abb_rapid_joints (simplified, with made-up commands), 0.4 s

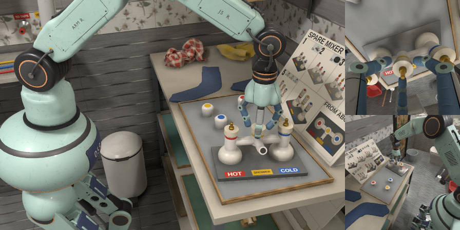R joints 9 38 78 2 57 35, 569 -94 130, -1 0 -100, 71 -71 -1, 48, tips 0 -32 146, 28 16 146, -28 16 147. Torso joints 280. Base. Camera 366 -806 645, -4 84 -54, 100 1 -6
MoveAbsJ [9.3,38.0,78.1,1.6,56.7,35.0], v10, fine, tool0;
g_MoveTo 48.0;
Set_thumb [0.0,-32.2,146.5];
Set_index [27.6,16.1,146.2];
Set_middle [-27.5,15.9,146.7];
Set_torso [279.7];
Set_base [0.0,0.0,0.0];

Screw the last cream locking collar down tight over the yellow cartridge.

MoveAbsJ [9.4,37.9,78.3,1.7,56.4,-12.0], v10, fine, tool0;
g_MoveTo 45.9;
Set_thumb [0.0,-29.8,146.0];
Set_index [24.6,14.2,145.7];
Set_middle [-23.5,13.9,145.7];
